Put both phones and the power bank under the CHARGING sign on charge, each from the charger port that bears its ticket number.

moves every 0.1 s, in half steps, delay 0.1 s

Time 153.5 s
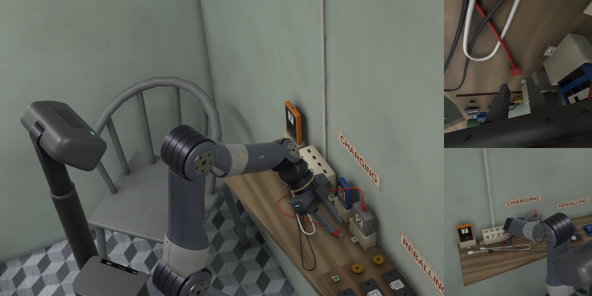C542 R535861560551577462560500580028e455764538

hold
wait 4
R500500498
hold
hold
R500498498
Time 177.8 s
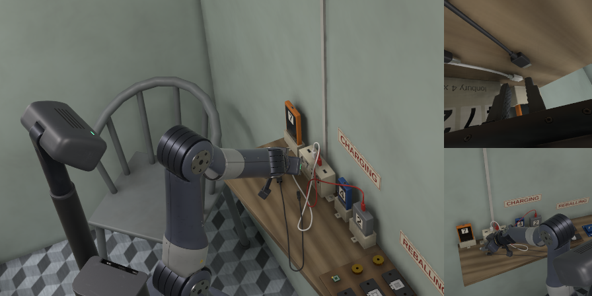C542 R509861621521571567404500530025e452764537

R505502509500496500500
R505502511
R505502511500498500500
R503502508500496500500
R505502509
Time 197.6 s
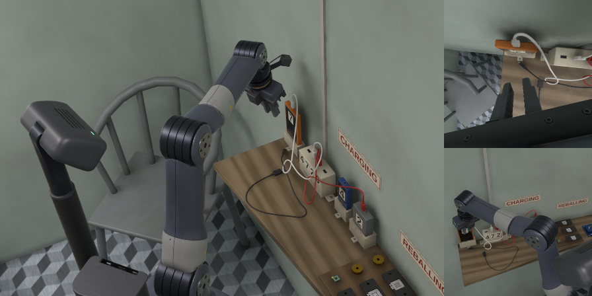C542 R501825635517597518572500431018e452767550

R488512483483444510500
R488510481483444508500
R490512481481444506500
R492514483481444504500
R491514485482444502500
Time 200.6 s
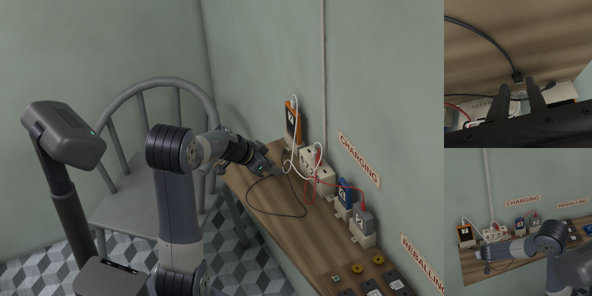C542 R501862619558577528456500590028e444763541

R502500500
hold
R504502502502502500500
R506504505502506500500
R506506505
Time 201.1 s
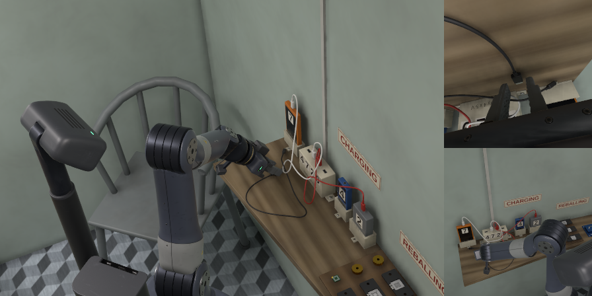C542 R502863619558577527458500591028e445764542

R502508502
R500510498
R500510498
R500510498
R500512498
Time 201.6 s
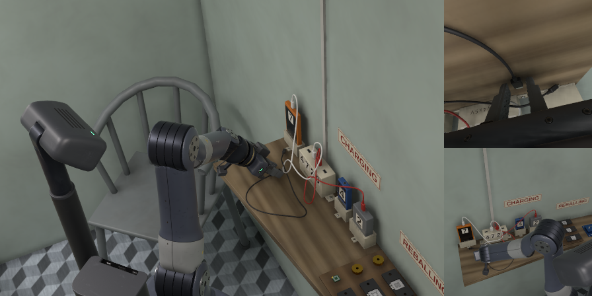C542 R502865620559576527459500591028e445764545

R500500498
hold
hold
hold
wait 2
R500500500500500500497
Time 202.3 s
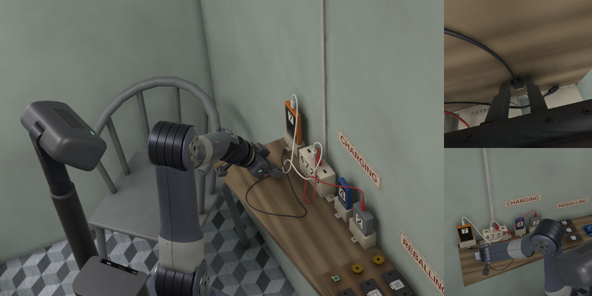C542 R502865619559576527459500591028e445764544

hold
R500500500500500502475
hold
hold
hold
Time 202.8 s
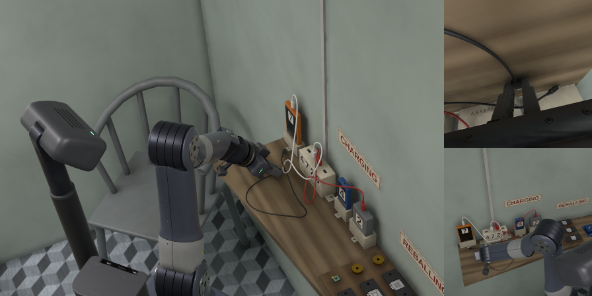C542 R502865620558577527459499591015e445764544

hold
hold
R492484495
R487468491500504500500
R485458490497520508500
R484456494494536518500
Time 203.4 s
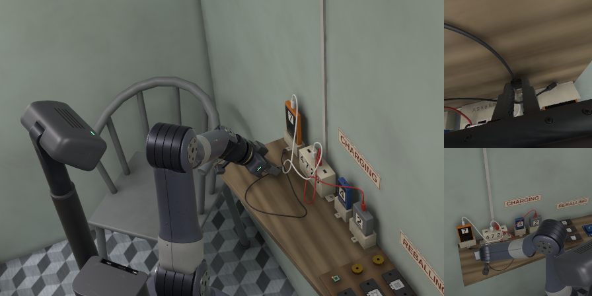C542 R500862619558577526460499592015e444764542

R488462499492548523500
R494468499493552525500
R500472502497554528500
R502474502501554526500
R506478503503554526500
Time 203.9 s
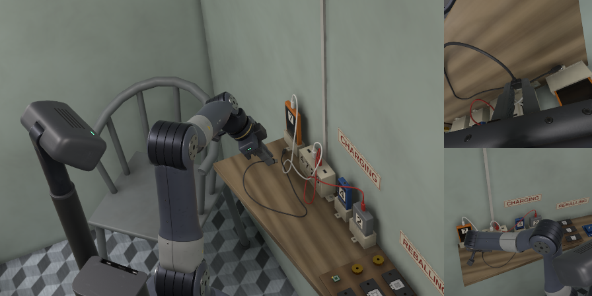C542 R497852619543590498507499600015e446765548

R508480503505554527500
R510480503508554525500
R512480501510552523500
R514482499514554523500
R516484500516554522500
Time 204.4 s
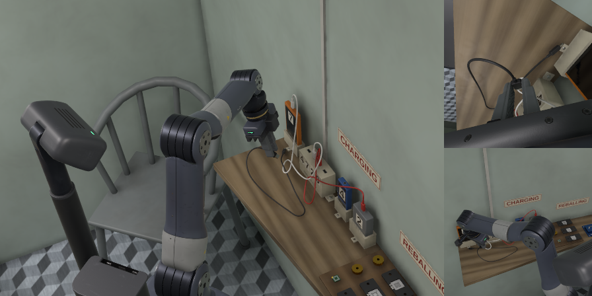C542 R500846619517598489554500584015e453768553

R516484500518554520500
R518484500520554518500
R518484498521554516500
R518486498523554512500
R518486498525552511500
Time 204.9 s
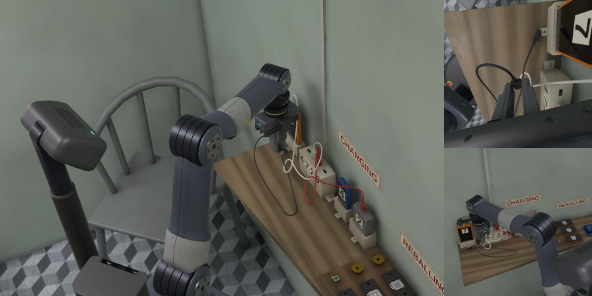C542 R504842620497600505589501546015e457767549

R518488498525552509500
R519488496526554505500
R519488496526554503500
R519488496526552501500
R521490494526554497500
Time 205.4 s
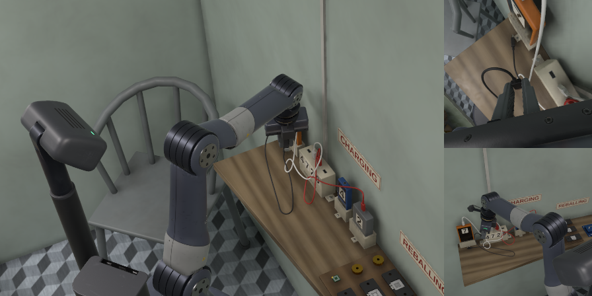C542 R510839619500595530600500497015e453764540

R519492494527554493500
R519492496527554491500
R518492498525552490500
R519494496523552488500
R517496496519552486500
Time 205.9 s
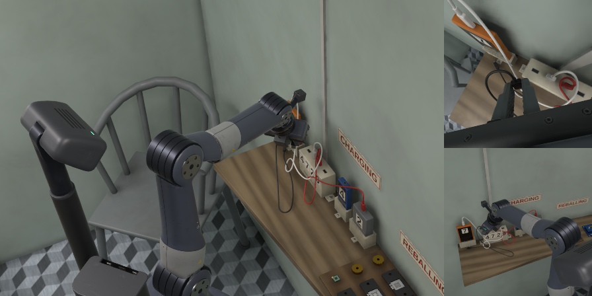C542 R515837618527585546586500449015e445762531

R516496498518550484500
R514496499516544485500
R512500501514538485500
R512502501512536485500
R512502501509534487500
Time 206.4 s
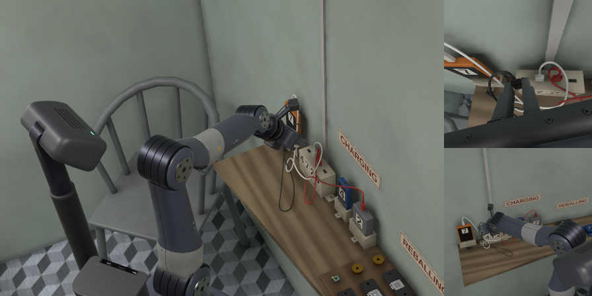C542 R519837618556572540558500419015e442762530

R514502501507532487500
R514506499507526489500
R516512502505516492500
R514516501
R510512501
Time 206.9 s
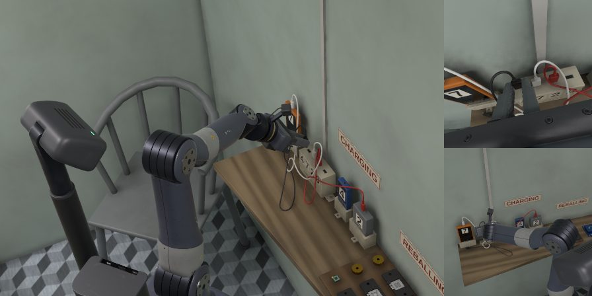C542 R522839618571564530539500408015e445763536

hold
hold
hold
hold
R500506500500502500500
R500512500502504500500
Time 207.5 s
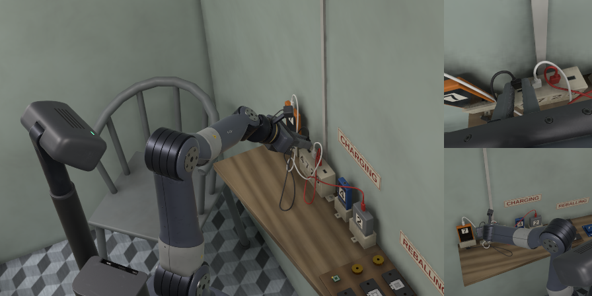C542 R523840619571564530539500408015e445763537

R500514500
R500514500500502500500
R500516500
R500518498
R500520498
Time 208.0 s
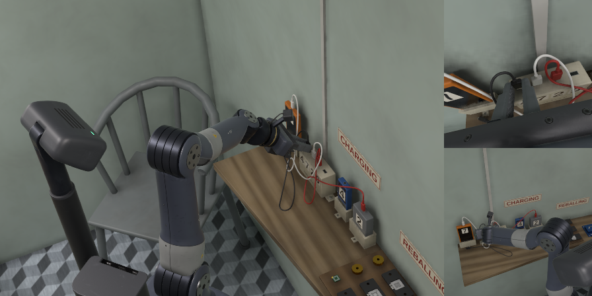C542 R523844619572564528537500407015e446763539

R500524498
R500520498
hold
R500506498
R500496498
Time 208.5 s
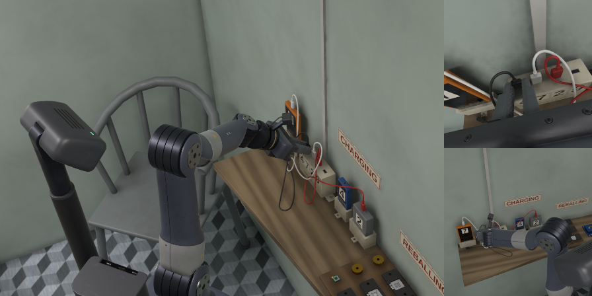C542 R523845619573562529537501407015e447763539

R500494498
hold
hold
R500498498
hold
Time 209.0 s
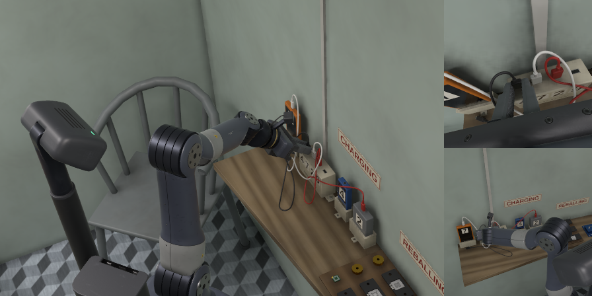C542 R523845619571564528537500407015e447763539

hold
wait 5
R500500498500500500510
R500500498500500500507
hold
hold
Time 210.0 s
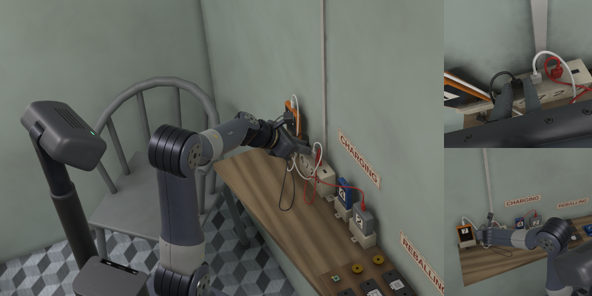C542 R523845619571564528537500407022e447763539

R496496498
R485486492
R472476483500504502500
R461474472497516510500
R457478468494532520500
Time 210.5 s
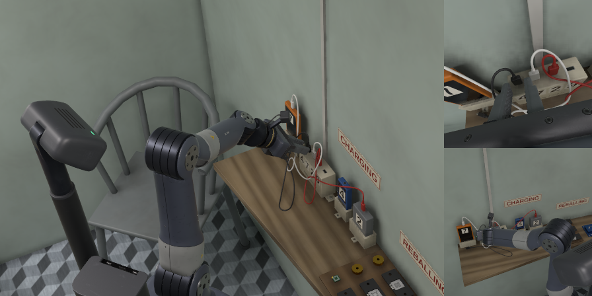C542 R519842616571565526534501406022e443762534

R465486470493542527500
R473492473495548534500
R480498476496552536500
R484500478499552534500
R488502481503552534500
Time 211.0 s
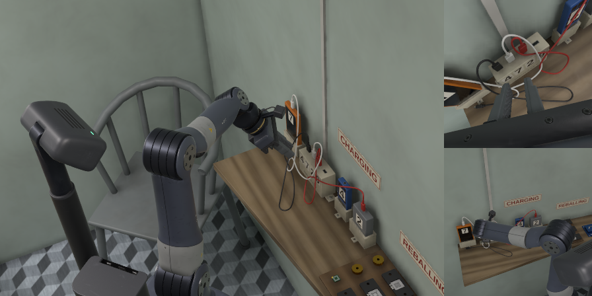C542 R511839609554584497493501400022e445763539

R490504481509552535500
R492506481511552533500
R494506483513550531500
R493508485517550530500
R496508483519552528500
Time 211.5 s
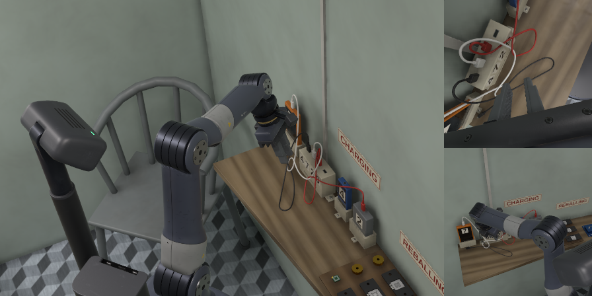C542 R508840605524596487452500413022e450765543

R495508485522552526500
R497508486524550522500
R497510488526550521500
R497510488528550519500
R499512490531550515500
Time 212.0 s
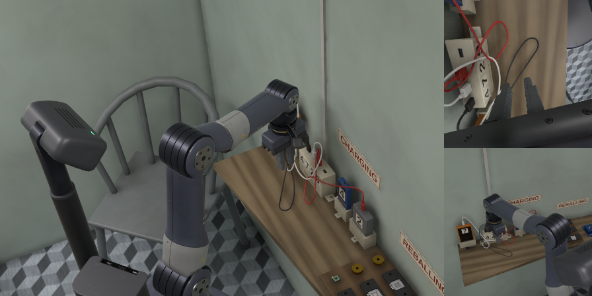C542 R507843601496600506414500450022e452764538

R501512490531550511500
R501514492531552509500
R503516492533552507500
R503518494534550501500
R504520496534550499500
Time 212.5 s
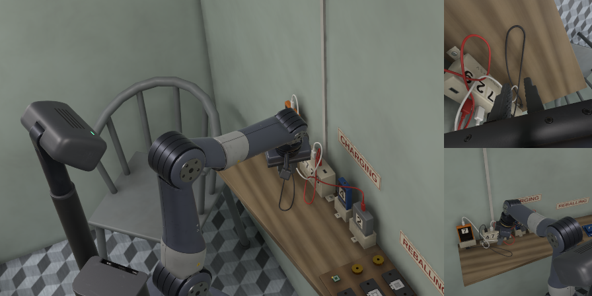C542 R507847599498592538400500496022e445762528

R506522499533550495500
R508526503531548493500
R509532509525538492500
R513536513517526494500
R511532513508514497500
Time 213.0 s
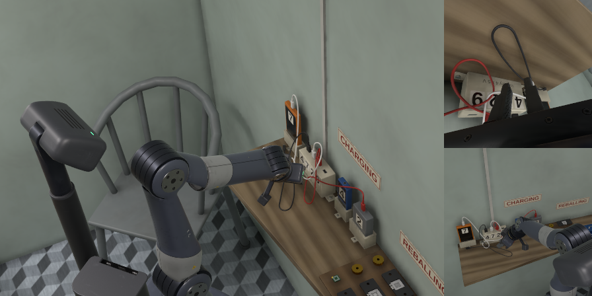C542 R509854600521579557406500534022e440761524

R507522513
R503512508
hold
hold
R502500500
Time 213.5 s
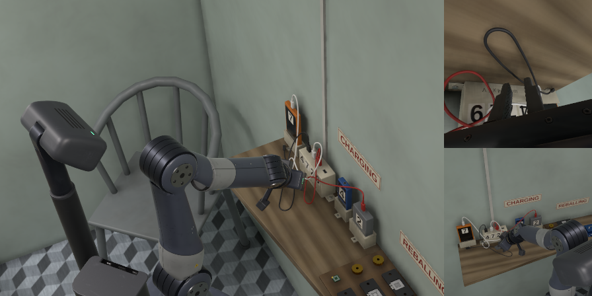C542 R511859603525577559408500540022e444762527

R506512505502494500500
R509524511502490500500
R511526513
R509522511
R503514506
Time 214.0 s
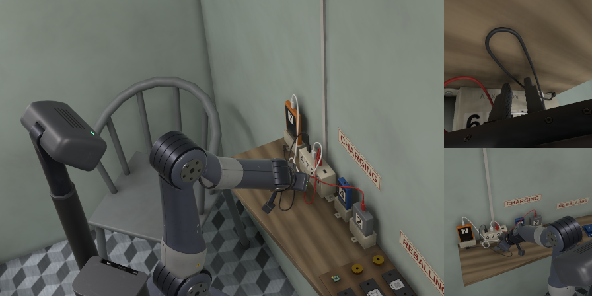C542 R513864605523577560406500535022e450763532

hold
hold
R500498498500498498478
hold
R500500500500500500500
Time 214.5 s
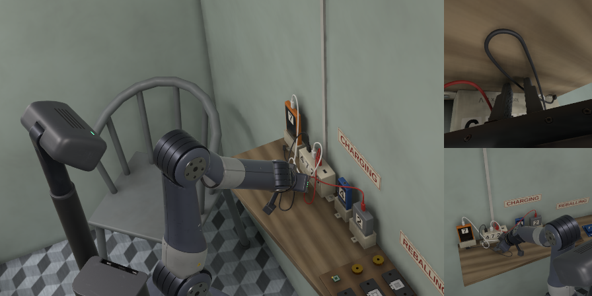C542 R513865605523576560406501535011e450763532

R500500500
hold
hold
hold
hold
R497498490
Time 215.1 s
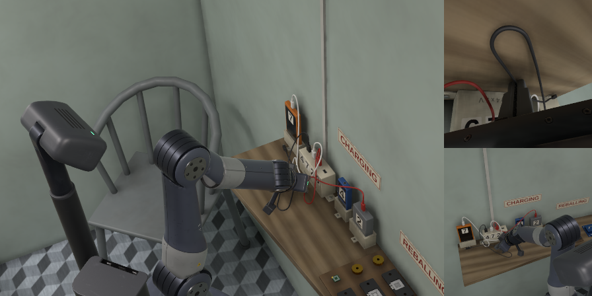C542 R513865606523576560406500535002e450763533

R494496477
R488496459
R485496444
R482496434
R485496430
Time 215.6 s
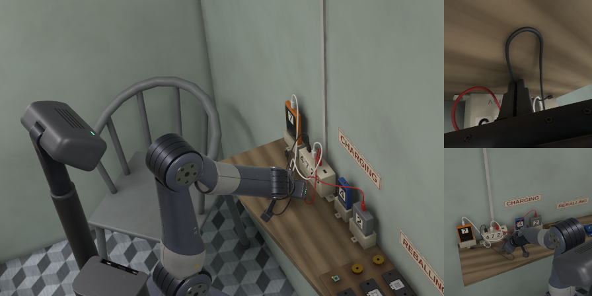C542 R510864596523576561406500535002e443762526

R487496430498498502500
R487498428498492502500
R489498429498486502500
R491500431496480502500
R493500429496472502500
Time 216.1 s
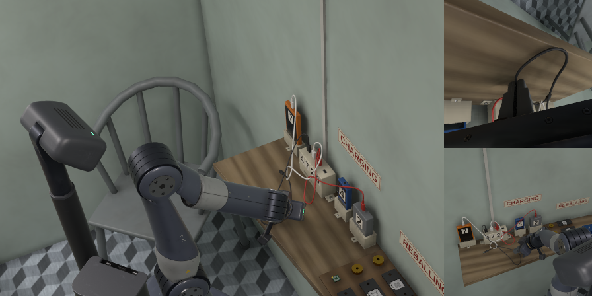C542 R506863576518577561404500528002e436761522

R497500429496468502500
R501502432494466501500
R502504436494464501500
R508504440494462499500
R513504445494464499500
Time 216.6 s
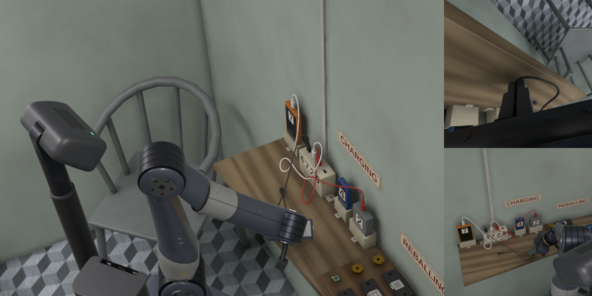C542 R506864558498580560400500497002e444762523

R517504453494470499500
R520504462496476500500
R518504476498482500500
R514504485498490500500
R507502493498496500500
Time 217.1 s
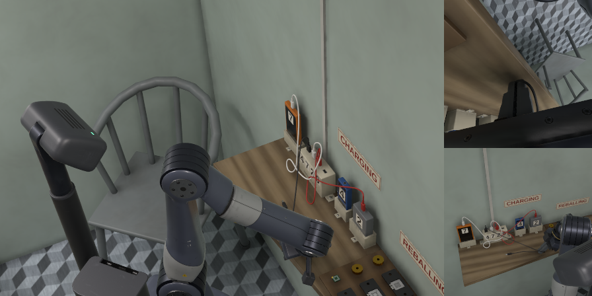C542 R510865548485582556403500474002e454763521

R502500498
hold
hold
hold
hold
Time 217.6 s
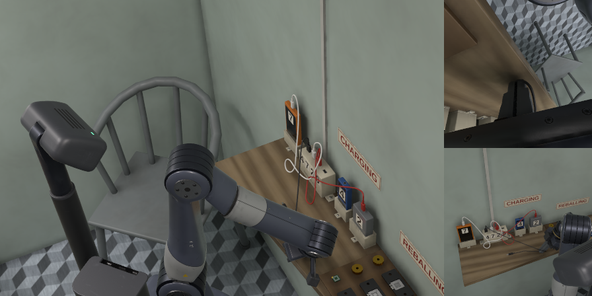C542 R511865547485582555404500473002e455763521

hold
R500500502
hold
hold
hold
R502500504500494500500
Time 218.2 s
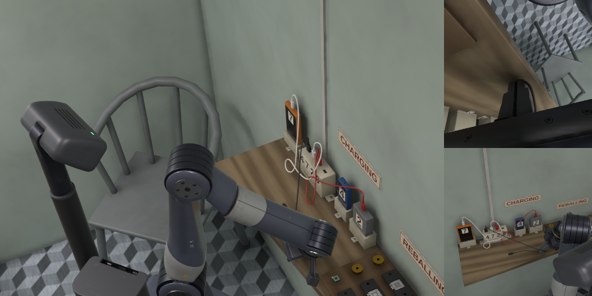C542 R511865547485582555404500473002e455763521

R505500509500488500500
R509500513500480500500
R509500515500472500500
R509500515502466500500
R509500515502466500500
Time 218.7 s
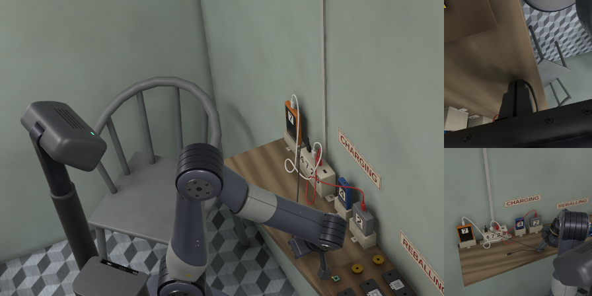C542 R513865551473582550412500453002e462765523

R511498515500466500500
R511498515500468500500
R509500513500476500500
R505500509500486500519
R501500506
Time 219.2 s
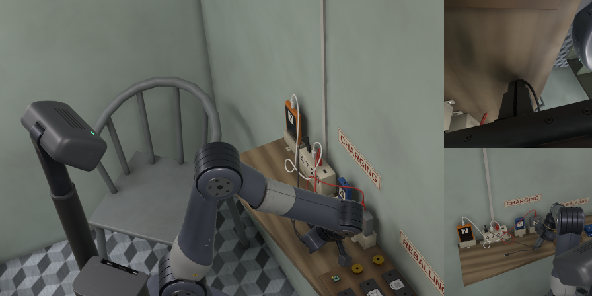C542 R515865554462582543425500434002e469767525

R502500502500498500500
R500500500
R500496500
R498482500
R498466502500502500500
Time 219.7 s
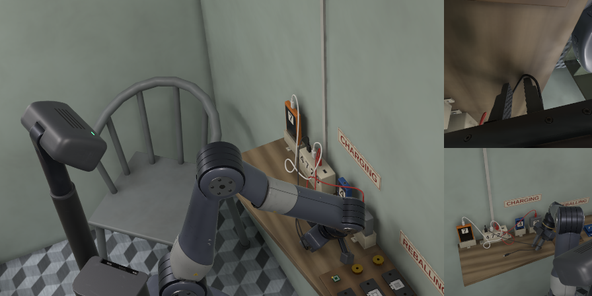C542 R515863555461582542426500432021e469767525

R491456511502512500500
R484454521502522500500
R484462521502526502500
R490472515502526502500
R497486508502516500500
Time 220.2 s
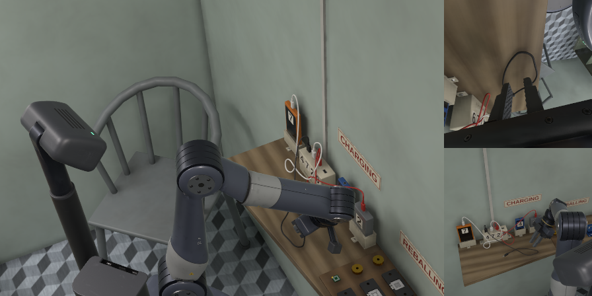C542 R513854558468581548417500445021e460764525

hold
hold
hold
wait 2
R495496514500500500505
R489494533
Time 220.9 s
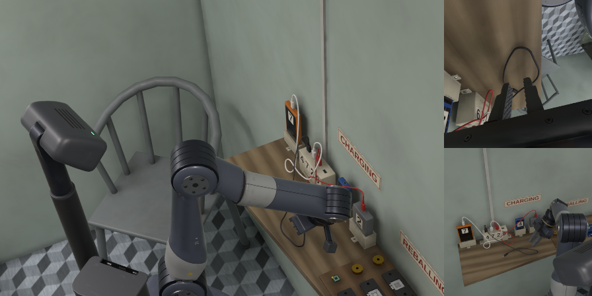C542 R512852560470581551414500449026e456763524

R478494562502504502500
R471498588506506505500
R468506599508508505500
R468518599508508505500
R474530582506506503500
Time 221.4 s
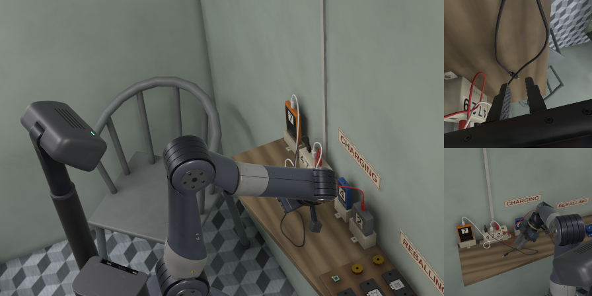C542 R505853583470578555412499453026e454763528

R480542558
R489538533
R497528512
R500514502
hold
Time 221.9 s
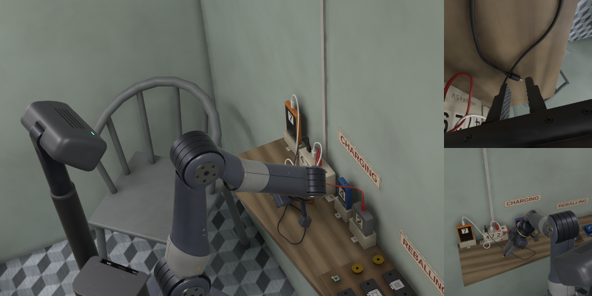C542 R502862591471577557411500454026e459764532

hold
R500490500500500500493
R500482500500498500500
R500484502500486500500
R500492504500474500500
